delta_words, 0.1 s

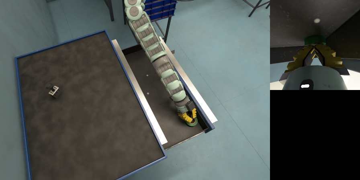R 262 783 244, 49 68 -55, 74 0 67, 0. Camera 820, -1 89 45, 100 2 0

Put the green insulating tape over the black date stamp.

R down 2 away 1 tipaway 0
